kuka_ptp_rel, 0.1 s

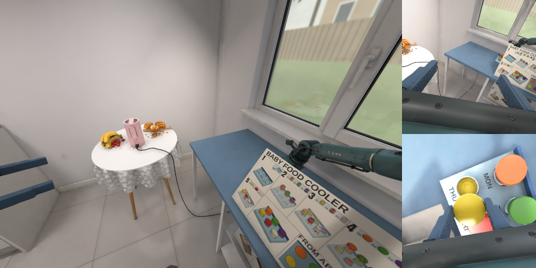R joints 85 64 -114 64 -75 44 -9, 537 -523 861, 33 4 -94, 8 -100 -1, 55. L joints 38 108 -56 118 15 37 -111, 417 322 1135, 62 -76 -19, -78 -63 -1, 110. Torso joints 434. Base. Camera 118 -17 1386, 84 -16 -51, -18 -98 0

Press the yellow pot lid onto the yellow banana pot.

R: PTP_REL {A1 -0.47, A2 -0.92, A3 0.33, A4 -1.37, A5 0.64, A6 0.12, A7 -0.61}
R: GRIP(45.5)
